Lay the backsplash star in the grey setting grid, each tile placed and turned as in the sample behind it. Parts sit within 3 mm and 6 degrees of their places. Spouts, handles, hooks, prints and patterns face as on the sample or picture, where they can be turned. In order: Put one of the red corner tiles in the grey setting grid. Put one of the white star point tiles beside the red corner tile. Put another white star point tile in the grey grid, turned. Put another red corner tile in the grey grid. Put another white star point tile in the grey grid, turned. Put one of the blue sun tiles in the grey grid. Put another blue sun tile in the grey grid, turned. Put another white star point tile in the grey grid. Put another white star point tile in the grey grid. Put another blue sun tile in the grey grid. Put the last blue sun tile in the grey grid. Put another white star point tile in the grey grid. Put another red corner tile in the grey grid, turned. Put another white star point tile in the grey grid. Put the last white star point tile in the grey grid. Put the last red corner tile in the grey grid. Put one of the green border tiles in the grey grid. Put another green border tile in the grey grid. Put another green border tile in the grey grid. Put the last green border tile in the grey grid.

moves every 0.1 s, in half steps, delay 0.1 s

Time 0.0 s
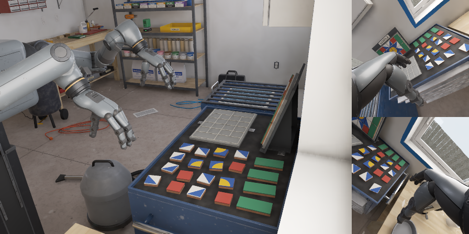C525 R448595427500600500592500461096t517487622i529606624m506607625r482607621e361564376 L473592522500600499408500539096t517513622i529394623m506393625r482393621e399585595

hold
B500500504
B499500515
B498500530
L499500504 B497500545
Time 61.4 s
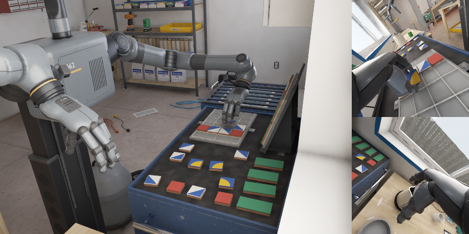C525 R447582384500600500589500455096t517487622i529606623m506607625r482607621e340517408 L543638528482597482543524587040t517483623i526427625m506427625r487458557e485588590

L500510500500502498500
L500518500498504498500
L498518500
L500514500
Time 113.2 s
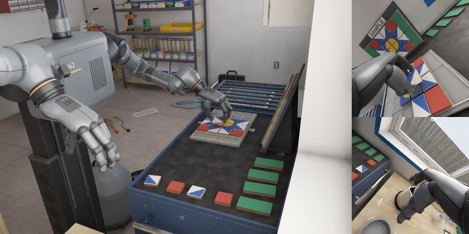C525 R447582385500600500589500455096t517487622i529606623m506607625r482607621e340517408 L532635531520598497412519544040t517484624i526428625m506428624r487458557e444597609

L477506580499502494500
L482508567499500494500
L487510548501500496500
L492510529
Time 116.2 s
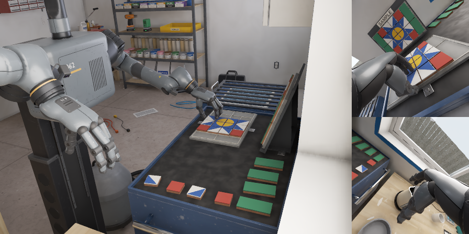C525 R447582385500600500589500455096t517487622i529606623m506607625r482607621e340517408 L527642549522597491414524544045t516486624i526424626m506424625r486457556e422588615

Li500496499r500502507
Lr500501506
L500496500r500500505
L500488500
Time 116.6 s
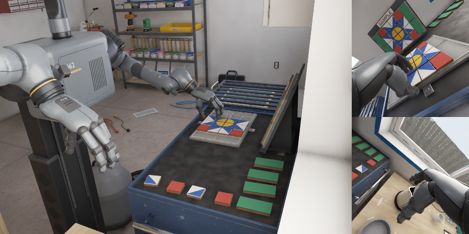C525 R447582385500600500589500455096t517487622i529606623m506607625r482607621e340517408 L527642549522597491414524544054t517489624i527418625m506418625r487460563e422588615

L498478488500504500500e514476512
L499472466500512502500t500499500e535470515
L499474439501522504500
L498484417503528504500
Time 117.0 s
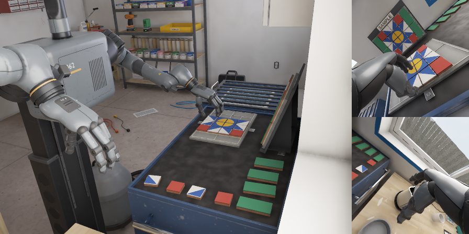C525 R447582385500600500589500455096t517487622i529606623m506607625r482607621e340518408 L526638546521597490415523548054t517489624i527418625m506418625r487460566e425584617

L498494403503532504500
L499498397503534506500
L497500397503534506500
L497502399503534504500
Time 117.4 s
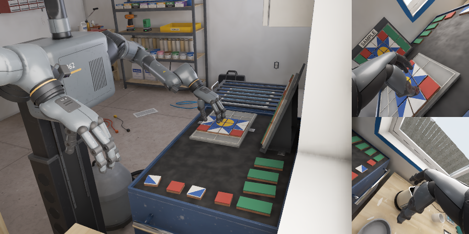C525 R447582385500600500589500455096t517487622i529606623m506607625r482607621e340518408 L526636526516598488428519567054t517488624i527418625m506418625r487460566e444581617

L498502401503534504500
L497500399503534504500
L499500397503534504500
L497500395503534504500
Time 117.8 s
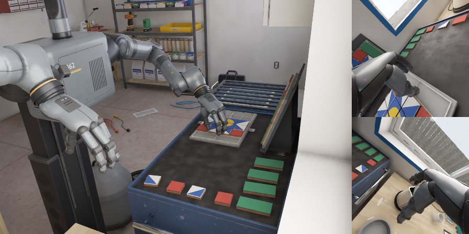C525 R447582385500600500589500455096t517487622i529606623m506607625r482607621e340518408 L525636504510599488447515584054t517488624i527418625m506418625r487460566e466581609

L497500395503534504500
L497500395502534502500
L497500397504534501500
L495500398504534501500
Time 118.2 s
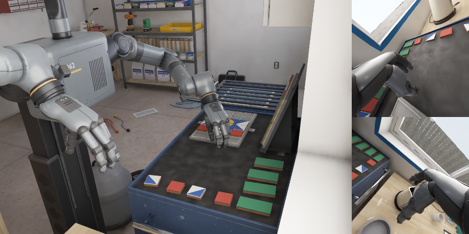C525 R447582385500600500589500455096t517487622i529606623m506607625r482607621e340518408 L524637481505599489470512595054t517488624i527418625m506418625r487460566e482588593

L495500398504532501500
L497500397504532501500
L497500397502534502500
L495500398502534502500
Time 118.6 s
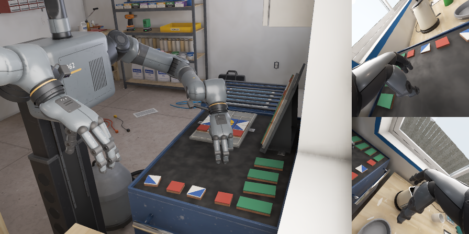C525 R447582385500600500589500455096t517487622i529606623m506607625r482607621e340518408 L524637459501600493495507600054t517488624i527418625m506418625r487460566e495591571

L495500400504532499500
L495500400506532499500
L496504406504530499500
L498506417502526498500
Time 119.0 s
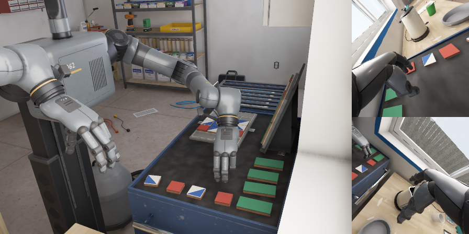C525 R447582385500600500589500455096t517487622i529606623m506607625r482607621e340518408 L523637436499600497521503598054t517488624i527418625m506418625r487460566e500590545

L497512440502520498500
L499514466502514498500
L500510486500508500500
L501504496
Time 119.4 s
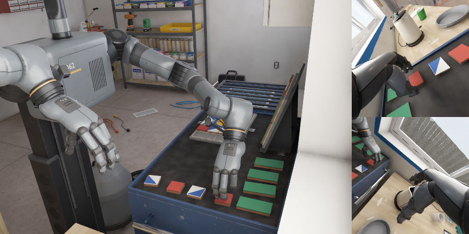C525 R447582384500600500589500455096t517487622i529606623m506607625r482607621e340518408 L522640422499600499537501593054t517488624i527418625m506418625r487460566e499587526

hold
hold
hold
L500514502
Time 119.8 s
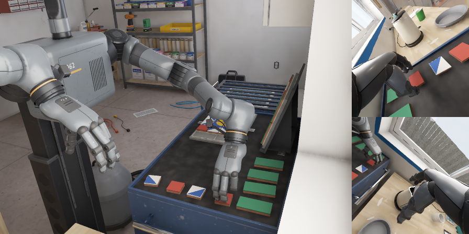C525 R447582385500600500589500455096t517487622i529606623m506607625r482607621e340518408 L522640421499600499538502592054t517488624i527418625m506418625r487460566e498587524

L500526502500498498500
L500526502
L500518500500500500500
L500510500
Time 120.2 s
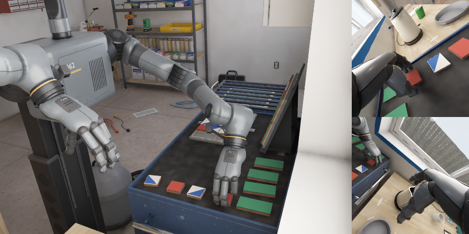C525 R447582385500600500589500455096t517487622i529606623m506607625r482607621e340518408 L522645422500600499537501593054t517488624i527418625m506418625r487460566e498588524

L500504500
hold
hold
Lt500497500i500503500m500503500
Lt500492500i499508500m500509500
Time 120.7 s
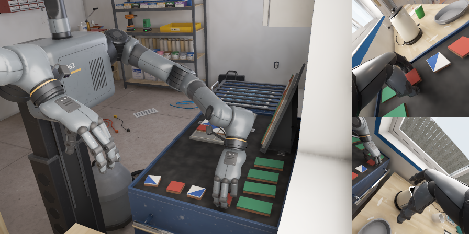C525 R447582384500600500589500455096t517487622i529606623m506607625r482607621e340518408 L522646422500600499538501593054t517488624i527418625m506418625r487460566e497589524

Lt500488500i499512500m500513500
Lt500489500i499511500m500511500
Lt500498500i500499500m500500499
Lt501493498i500500499m500500498r500500498
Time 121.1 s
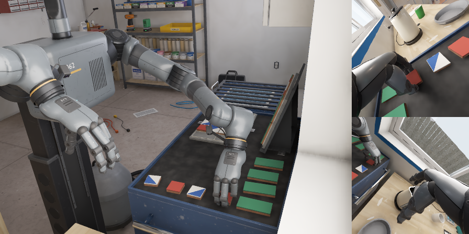C525 R447582384500600500589500455096t517487622i529606623m506607625r482607621e340518408 L522646421500600499538501593040t516483624i526427625m506427626r487460566e497589524

L500498502t501491498m500501498r500500497
L500488500t501490498i500505499m500506498
L502476502500498500500t500492499i499506499r500500497
L503462510500492500500r500500497
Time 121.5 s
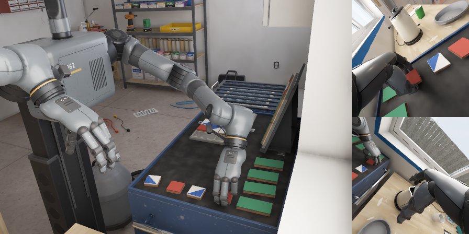C525 R447582384500600500589500455096t517487622i529606623m506607625r482607621e340518408 L522644422500600499538501593040t517481623i526424624m506425624r487460564e497588524

L507452521498484500500m500506499
L518460554498476498500r500500497
L529474585498470498500
L533486600498466500500
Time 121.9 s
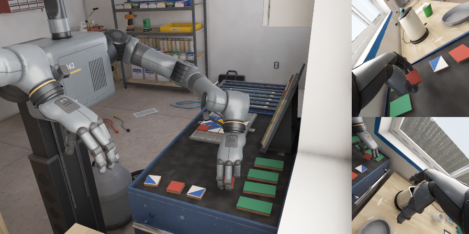C525 R447582384500600500589500455096t517487622i529606623m506607625r482607621e340518408 L525636430501600498524502597040t517482623i526425624m506426624r487460560e500588534

L535496602498466500500t501491499m500505499r500499498
L535502598498468498500e489500603
L532502596498468498500
L533502598498468498500i500504500r500499498
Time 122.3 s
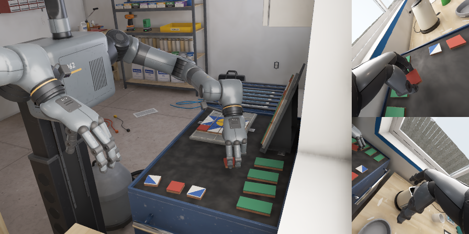C525 R448582385500600500589500455096t517487622i529606623m506607625r482607621e340518408 L533635452503600496498504600040t517482624i526426624m506426625r487459558e499589558

L533502600498466498500
L533502600500466498500
L535502600500468498500
L535502598500468498500
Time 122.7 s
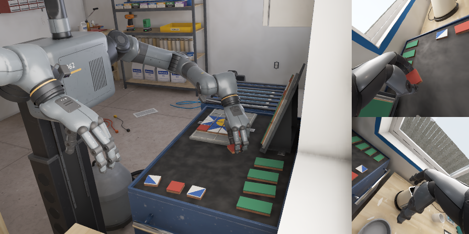C525 R447582385500600500589500455096t517487622i529606623m506607625r482607621e340518408 L540635474505600495473506596040t517482624i526425625m506426625r486458556e493588578

L533502598500466498500
L533502598500466498500
L533502598500468498500
L535502598500468498500
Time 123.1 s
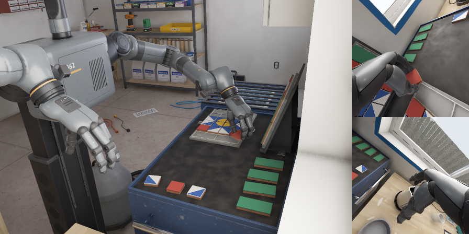C525 R447582384500600500589500455096t517487622i529606623m506607625r482607621e340518408 L548635496508600496449507586040t517482624i526425625m506426625r486458556e485583593

L535502598500466498500
L533502598499466496500e464468542
L533502598499468496500
L535502598500468498500
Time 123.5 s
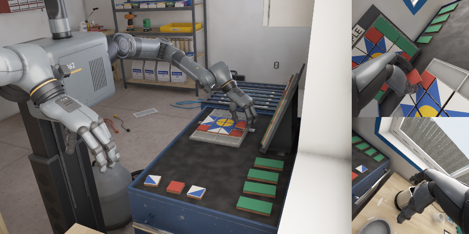C525 R447582385500600500589500455096t517487622i529606623m506607625r482607621e340518408 L555636518510599497429509570040t517482624i526425625m506426625r486458556e476577603

L534502596502466498500
L529504585502470498500
L522506569502476498500
L517510550502482498500
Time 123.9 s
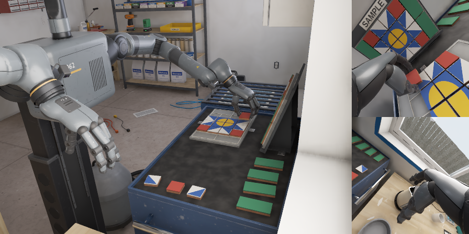C525 R447582385500600500589500455096t517487622i529606623m506607625r482607621e340518408 L562637538512599500415510552040t517482624i526425625m506426625r486458556e470572609

L511512531502488498500
L506506513
L501502504
L500500500500500500500
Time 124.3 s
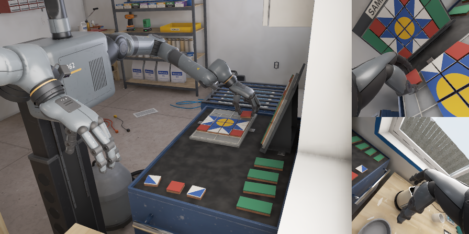C525 R447582385500600500589500455096t517487622i529606623m506607625r482607621e340518408 L564638544513599501411511545040t517482624i526425625m506426625r486458556e468573610

hold
hold
L498510500496500503500
L498520502492502503500
L498520502
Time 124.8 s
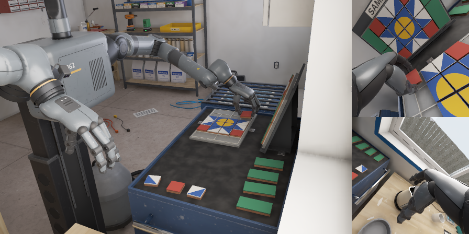C525 R447582384500600500589500455096t517487622i529606623m506607625r482607621e340518408 L564639544512599500411511545040t517482624i526425625m506426625r486458556e468574610

L500514502
L498506498
L495502497
L496502499498500502500
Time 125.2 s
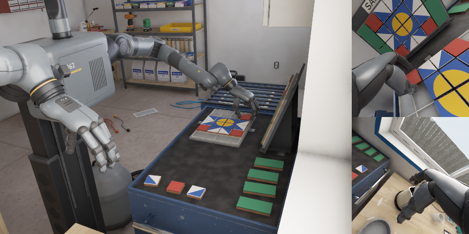C525 R447582385500600500589500455096t517487622i529606623m506607625r482607621e340518408 L564643544512599498412511545040t517482624i526425625m506426625r486458556e467576610

L498502500499500506500
L502502500500500512500
L504502499502500514500
L502500500501500510500
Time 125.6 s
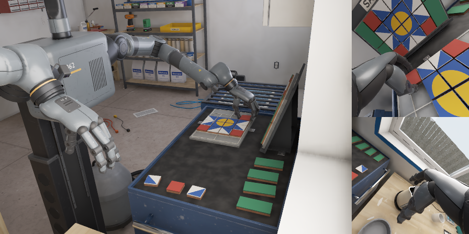C525 R447582385500600500589500455096t517487622i529606623m506607625r482607621e340518408 L564643544507600497411507545040t517482624i526425625m506426625r486458556e469574609

hold
hold
hold
hold
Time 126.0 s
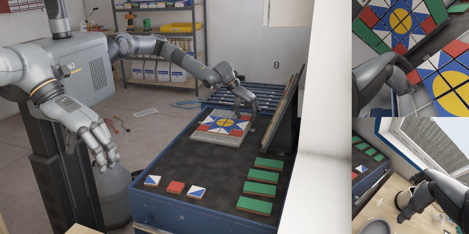C525 R447582384500600500589500455096t517487622i529606623m506607625r482607621e340518408 L564643544502600498411503545040t517482624i526425625m506426625r486458556e470573608

Lt501493499m500503499
Lt500498500i500501500m500501500
Lt500501500i500499500m500499500
Lt500501500i500498500m500499500
Lt500502500i500498500m500498500
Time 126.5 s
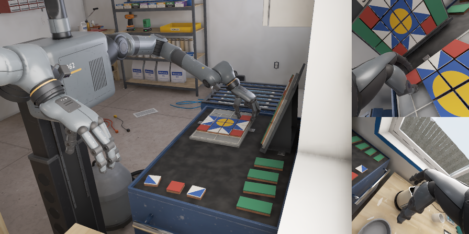C525 R447582385500600500589500455096t517487622i529606623m506607625r482607621e340518408 L564643544503600498411503545041t517483624i526425625m506425625r486458556e470573608

Lt500502500i500498500m500498500
Lt500505500i500496500m500495500r500501502
Lt500504500r500501505
Lr500500506
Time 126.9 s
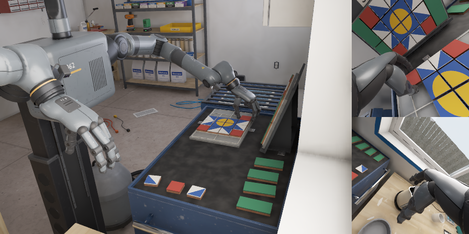C525 R447582385500600500589500455096t517487622i529606623m506607625r482607621e340518408 L564643544503600498411503545047t517485624i526422625m506422625r487458556e470573608

Lr500501506
Lr500501505
L500492500r500501504
L497482496
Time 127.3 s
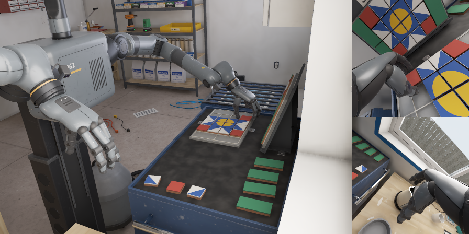C525 R447582385500600500589500455096t517487622i529606623m506607625r482607621e340518408 L564643544503600498411503545052t516488624i527419625m506419625r487459564e470573608

L492470485
L483464468r500500501e504478501
L467474442
L456486420
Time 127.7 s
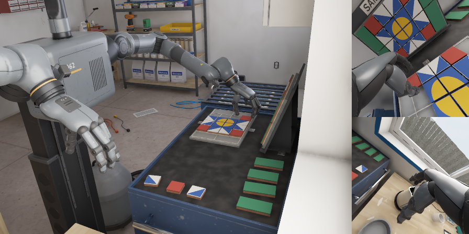C525 R447582385500600500589500455096t517487622i529606623m506607625r482607621e340518408 L562638541503600498411503545052t516488624i527419625m506419625r487460566e471570609

L452494408
L452498408
L450502408
L450502408500500500500
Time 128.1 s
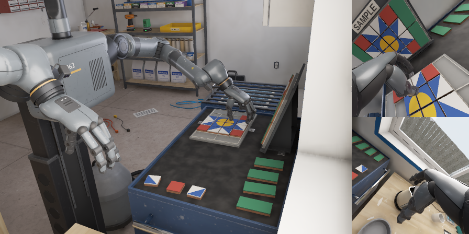C525 R447582384500600500589500455096t517487622i529606623m506607625r482607621e340518408 L552636522503600498411503545052t516488624i527419625m506419625r487460567e473578605

L450502408
L450502408
L450502408
L452502410
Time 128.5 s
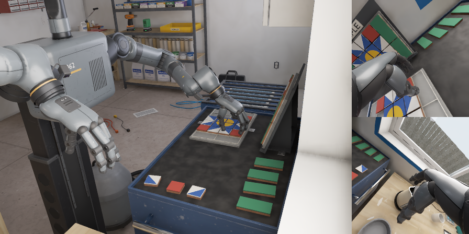C525 R447582385500600500589500455096t517487622i529606623m506607625r482607621e340518408 L541636501503600499411503545052t516488624i527419625m506419625r487460567e478590596

L452500410500500502500e529538433
L450500408e528534427
L450502408e523536422
L450502410e518534418
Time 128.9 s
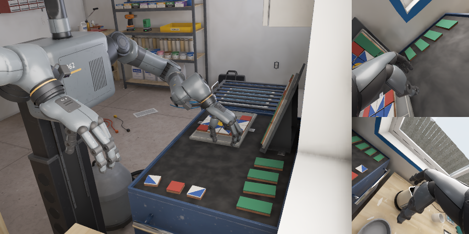C525 R447582385500600500589500455096t517487622i529606623m506607625r482607621e340517408 L530636481502600499411502545052t516488624i527419625m506419625r487460567e484599581

L450502410e514528417
L450502408500498500500e511522411
L450502408
L452502410
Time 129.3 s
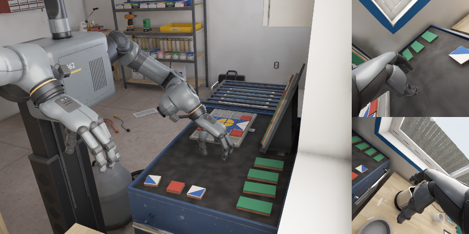C525 R447582384500600500589500455096t517487622i529606623m506607625r482607621e340517408 L519637461502600499411502545052t516488624i527419625m506419625r487460567e488606562

L452502410
L452502410
L456504422e495500422
L464508436e495496438
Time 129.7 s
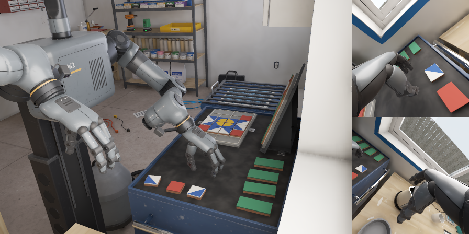C525 R447582384500600500589500455096t517487622i529606623m506607625r482607621e340517408 L508637440502600500410502545052t516488624i527419625m506419625r487460567e487608541

L476512457
L486514476
L495510491
hold
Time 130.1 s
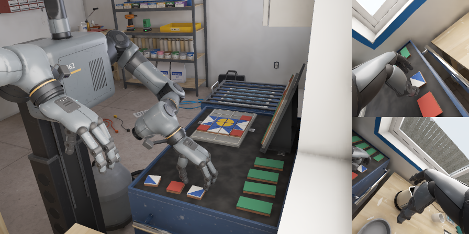C525 R447582384500600500589500455096t517487622i529606623m506607625r482607621e340518408 L503640430502600500410502545052t516488624i527419625m506419625r487460567e486608531

hold
hold
L502514502500500502500
L503528504
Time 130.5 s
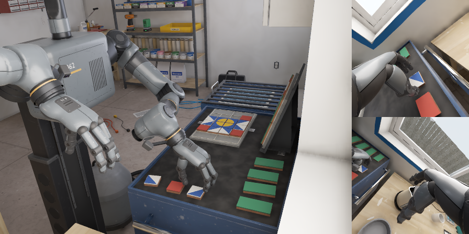C525 R447582384500600500589500455096t517487622i529606623m506607625r482607621e340518408 L502640430502600499411502545052t516488624i527419625m506419625r487460567e485608531

L503530504
L500520500
L498510500
hold
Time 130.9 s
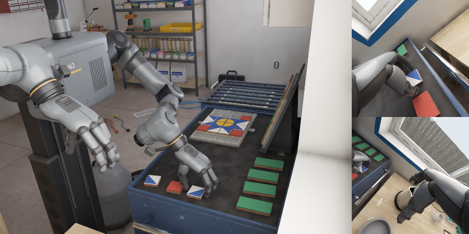C525 R447582385500600500589500455096t517487622i529606623m506607625r482607621e340518408 L503646430501600500411501545052t516488624i527419625m506419625r487460567e484610532

L500500500
hold
Lt500497500i500503500m500503500
Lt500491500i499508500m500509500
Lt500488500i499512500m500513500
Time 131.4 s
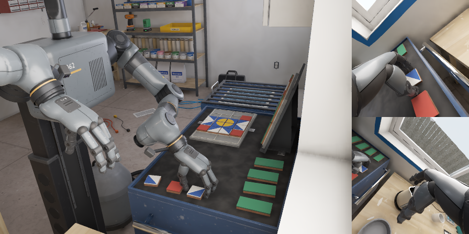C525 R447582384500600500589500455096t517487622i529606623m506607625r482607621e340518408 L503646430501600500411501545050t516487624i526421625m506420625r487460567e484610532

Lt500492500i500504500m500504500
Lt501497499m500500499r500500499
Lt501492498i500501499m500501498r500500497
L500498502i500503499m500503498
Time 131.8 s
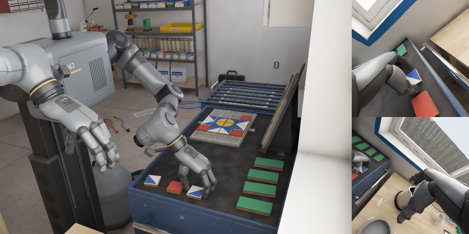C525 R447582384500600500589500455096t517487622i529606623m506607625r482607621e340518408 L503646430501600500411501545041t516483624i526425625m506425625r487460566e484610532

L500488502t501491499i500506499m500506499r500500497
L500476502r500500497
L503462508500500498500m500505499r500500497
L509454519r500500497
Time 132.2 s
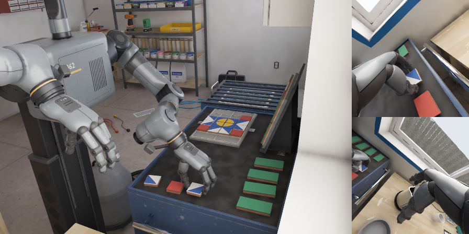C525 R447582384500600500589500455096t517487622i529606623m506607625r482607621e340518408 L503642431501600499411501545040t517482623i526426625m506426625r487460562e485609532

L522460551499500496500e519490546
L534472582499500494500r500499497e520492578
L541484597499500494500e510496594
L541496599499500496500e502494597
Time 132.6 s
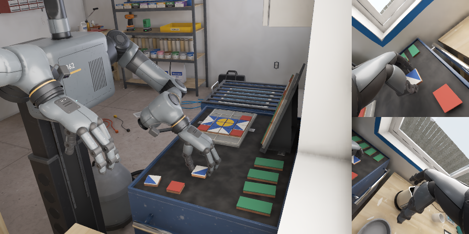C525 R447582384500600500589500455096t517487622i529606623m506607625r482607621e340518408 L508635443505600498411505545040t517482623i526426625m506426624r487459559e488608542

L541500597499500496500t500491499r500499498
L540502595501500494500
L540502595501500494500
L541500597501500494500e482468600
